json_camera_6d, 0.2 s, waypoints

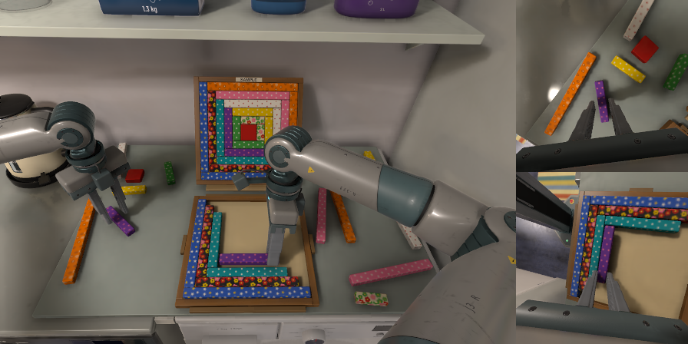R 32 182 661, -9 86 50, -4 -50 86, 21. L -350 100 734, -3 72 69, 66 -51 55, 33. Base. Camera 1492, 2 -72 -70
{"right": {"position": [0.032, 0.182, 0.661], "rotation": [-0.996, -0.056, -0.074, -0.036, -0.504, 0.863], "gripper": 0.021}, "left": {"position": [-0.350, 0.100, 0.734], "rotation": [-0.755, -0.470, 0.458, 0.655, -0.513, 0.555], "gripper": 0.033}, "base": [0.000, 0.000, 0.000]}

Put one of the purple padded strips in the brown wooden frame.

{"right": {"position": [0.028, 0.190, 0.664], "rotation": [-0.995, -0.059, -0.074, -0.034, -0.506, 0.862], "gripper": 0.010}, "left": {"position": [-0.349, 0.109, 0.743], "rotation": [-0.755, -0.471, 0.457, 0.656, -0.513, 0.554], "gripper": 0.033}, "base": [0.000, 0.000, 0.000]}
